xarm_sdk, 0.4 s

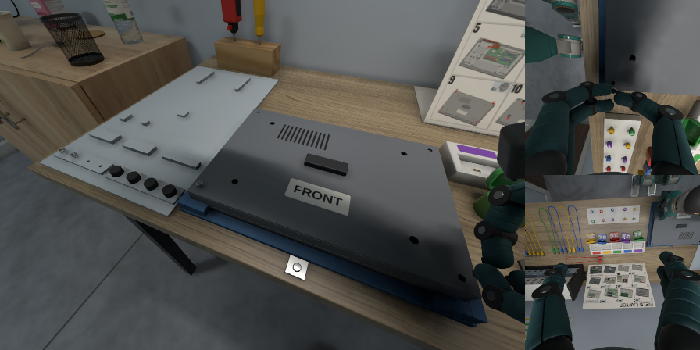R 398 -388 484, 0 0 -100, 0 100 0, 126, tips 0 -75 146, 12 74 147, -12 74 147. L 295 -138 56, -4 1 -100, 100 0 -4, 0, tips 0 10 130, 12 -8 131, -12 -5 130. Base. Head 22 49. Camera 179 29 237, 61 24 -75, 37 -93 0
right.set_servo_cartesian([397.7, -388.1, 484.4, 180.0, 0.2, 179.9])
right.set_gripper_position(850)
right.move_thumb(0.0, -74.9, 145.6)
right.move_index(11.5, 73.6, 146.7)
right.move_middle(-11.5, 73.6, 146.7)
left.set_servo_cartesian([295.0, -137.9, 56.5, -177.9, -0.3, 89.8])
left.set_gripper_position(0)
left.move_thumb(0.0, 10.5, 130.0)
left.move_index(11.5, -8.3, 131.4)
left.move_middle(-11.5, -5.1, 129.8)
base.move(0.0, 0.0, 0.0)
head.move(21.7, 48.8)

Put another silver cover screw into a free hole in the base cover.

right.set_servo_cartesian([397.6, -388.0, 484.5, 179.8, 0.2, 179.9])
left.set_servo_cartesian([295.1, -137.7, 45.6, -177.9, -0.3, 89.8])
left.set_gripper_position(2)
left.move_thumb(0.0, 8.1, 128.0)
left.move_index(11.5, -4.1, 128.9)
left.move_middle(-11.5, -5.0, 129.9)
